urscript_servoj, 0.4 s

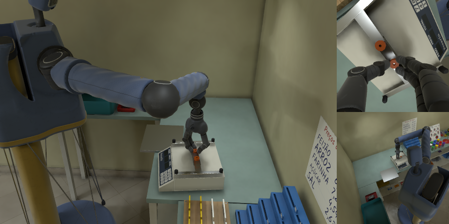R joints 108 70 -121 118 -75 -2 20, 605 -484 129, 1 0 -100, -45 89 -1, 12, tips 0 -18 176, 15 16 177, -15 17 177. Torso joints 749. Base. Camera -78 -1553 1048, 39 78 -49, 89 -45 -1
servoj([1.8771, 1.2169, -2.1049, 2.0543, -1.3018, -0.0373, 0.3407])
rq_move(235)
set_thumb([0.000, -0.018, 0.176])
set_index([0.015, 0.016, 0.177])
set_middle([-0.015, 0.017, 0.177])
set_torso([0.749])
set_base([0.000, 0.000, 0.0000])

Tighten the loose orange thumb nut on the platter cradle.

servoj([1.8476, 1.2218, -2.0703, 2.0518, -1.3144, -0.0405, 1.1149])
rq_move(255)
set_thumb([0.000, -0.009, 0.172])
set_index([0.015, 0.011, 0.175])
set_middle([-0.015, 0.011, 0.174])
set_torso([0.750])
set_base([0.000, 0.000, 0.0004])
